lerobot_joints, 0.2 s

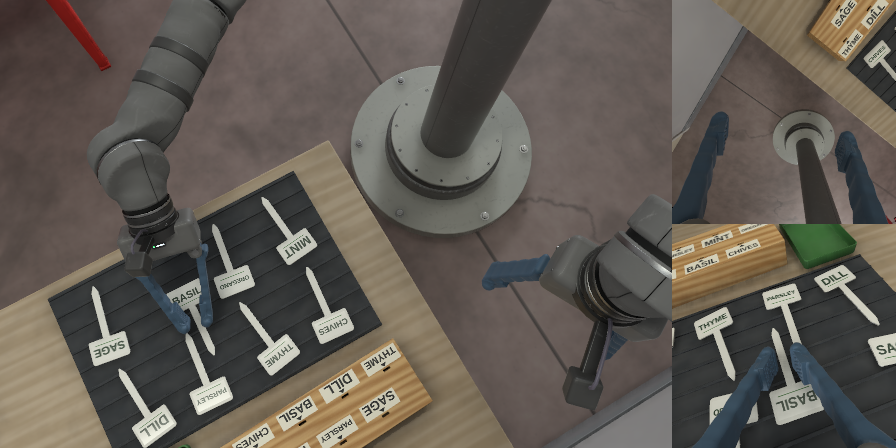R joints 60 5 -43 33 -122 61 111, 791 -27 27, 40 60 -69, 83 -56 0, 16. L joints 91 56 -80 100 138 -127 95, 527 324 242, 0 0 -100, 11 -99 0, 124. Camera 740 194 895, -21 -17 -96, -63 78 0
{"right_j1.pos": 60.5, "right_j2.pos": 5.3, "right_j3.pos": -43.4, "right_j4.pos": 33.0, "right_j5.pos": -121.9, "right_j6.pos": 60.7, "right_j7.pos": 111.3, "right_grip.pos": 13, "left_j1.pos": 91.4, "left_j2.pos": 55.9, "left_j3.pos": -79.5, "left_j4.pos": 99.6, "left_j5.pos": 137.6, "left_j6.pos": -126.6, "left_j7.pos": 94.9, "left_grip.pos": 100}

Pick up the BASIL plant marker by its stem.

{"right_j1.pos": 60.6, "right_j2.pos": 4.5, "right_j3.pos": -42.9, "right_j4.pos": 30.6, "right_j5.pos": -121.0, "right_j6.pos": 60.0, "right_j7.pos": 109.2, "right_grip.pos": 13, "left_j1.pos": 91.4, "left_j2.pos": 55.9, "left_j3.pos": -79.5, "left_j4.pos": 99.6, "left_j5.pos": 137.6, "left_j6.pos": -126.6, "left_j7.pos": 94.9, "left_grip.pos": 100}
